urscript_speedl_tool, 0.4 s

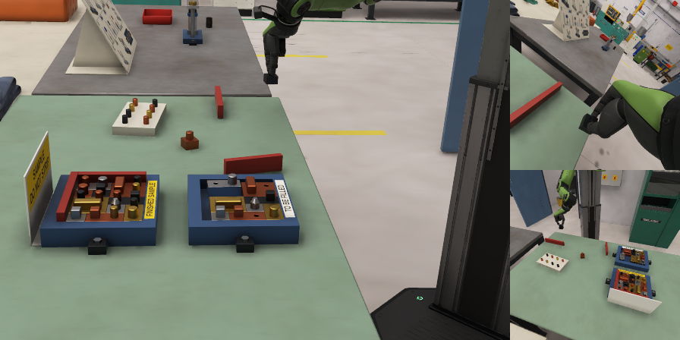R 57 453 1708, -2 100 1, -21 -1 98, 3, tips 15 34 124, 16 58 125, 6 45 63, -10 43 56. Base. Camera 558, 1 39 92, 100 -4 0

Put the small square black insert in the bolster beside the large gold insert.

speedl(in_tool([0.000, 0.000, 0.000, 0.00, 0.00, 0.00]), a=5)
rq_move(255)
set_thumb([0.000, 0.000, 0.000])
set_index([0.000, 0.000, 0.000])
set_middle([0.000, 0.000, 0.000])
set_ring([0.000, 0.000, 0.000])
set_base([0.003, 0.000, 0.062])
